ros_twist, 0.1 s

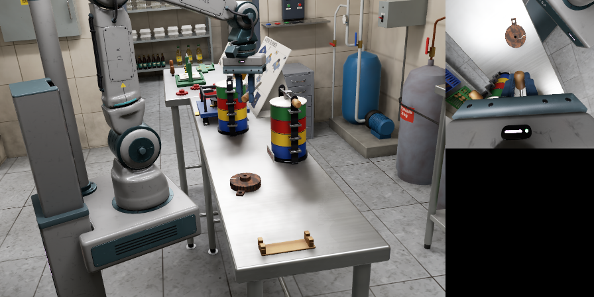R 390 -13 233, 0 0 -100, -68 73 0, 20. Base. Camera -201 -1028 568, 41 83 -38, 88 -47 -7

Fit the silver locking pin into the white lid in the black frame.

twist: {linear: {x: 0.018, y: 0.248, z: -0.060}, angular: {x: 0.02, y: -0.02, z: 0.53}}
gripper: {position: 0.000}
cmd_vel: {linear: {x: 0.000, y: 0.000}, angular: {z: 0.00}}
